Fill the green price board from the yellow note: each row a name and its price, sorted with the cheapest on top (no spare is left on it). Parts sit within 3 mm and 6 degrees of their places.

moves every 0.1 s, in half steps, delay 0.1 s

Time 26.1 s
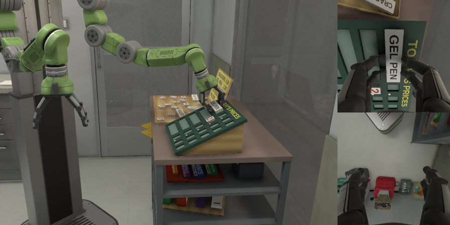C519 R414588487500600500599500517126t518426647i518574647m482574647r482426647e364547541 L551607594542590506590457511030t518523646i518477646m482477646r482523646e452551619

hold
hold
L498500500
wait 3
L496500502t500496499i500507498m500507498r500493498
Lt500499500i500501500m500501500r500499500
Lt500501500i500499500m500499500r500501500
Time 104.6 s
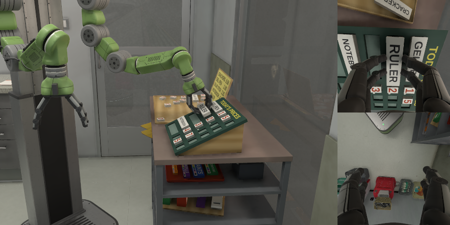C519 R414588487500600500599500517126t518426647i518574647m482574647r482426647e364546542 L537611595542591506590458514029t518524646i518478646m482477646r482523646e440563622

hold
L498500502
L500502502
L504506502
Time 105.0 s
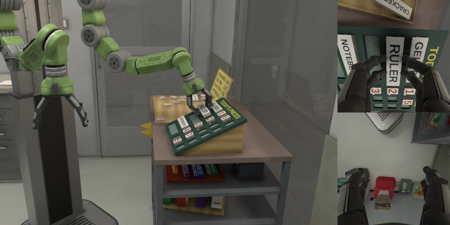C519 R414588487500600500599500517126t518426647i518574647m482574647r482426647e364546541 L537611595542591506590458514029t518524646i518478646m482477646r482523646e440563622

L504508502
L502508502500500498500
hold
hold
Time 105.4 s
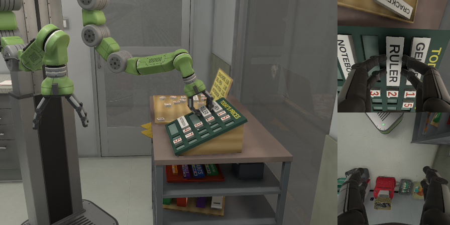C519 R414588487500600500599500517126t518426647i518574647m482574647r482426647e364546541 L538613596542590506589457514029t518523646i518478646m482477646r482523646e441563622

Lt500491497i500513496m500513496r500486495
Lt500497499i500504499m500504499r500495499
Lt500501500i500499500m500499500r500501500
Lt500501500i500499500m500499500r500501500
Lt500502500i500499500m500499500r500502500
Li500499500m500499500
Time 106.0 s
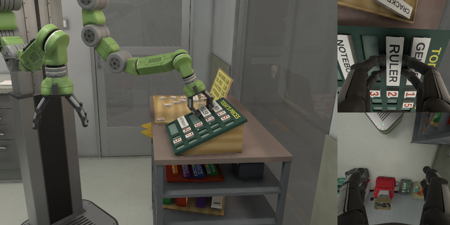C519 R414588487500600500599500517126t518426647i518574647m482574647r482426647e364546541 L538613596543590506589457514033t518525646i518476646m482475646r482525646e441563622

Lt500502500i500498500m500498500r500502500
L496498502t500502500i500496500m500496500r500503500
L494494500
L488484500i500497500r500502500
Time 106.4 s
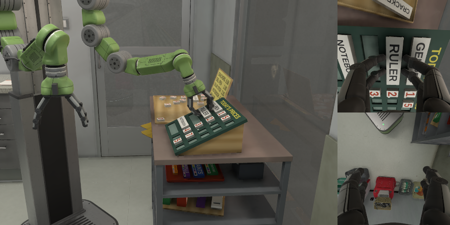C519 R414588487500600500599500517126t518426647i518574647m482574647r482426647e364546541 L538613596543590506589457514037t518527646i518474646m482473646r482527646e441563622

L482474503500500502500i500501500m500500501r500499500
L462474515500498506500t500496500i500507499m500507499r500493499
L443482532500494512500t500500501i500501500m500501500r500499500
L426502552503492518500r500501500e461498523
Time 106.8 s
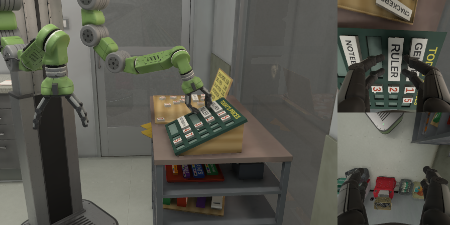C519 R414588487500600500599500517126t518426647i518574647m482574647r482426647e364546541 L534609597541591506590458514037t518527646i518474646m482473646r482526646e438563623

L418516565503490524500i500497501
L412526571503488526500
L412528573505488526500
L414532573505488528500
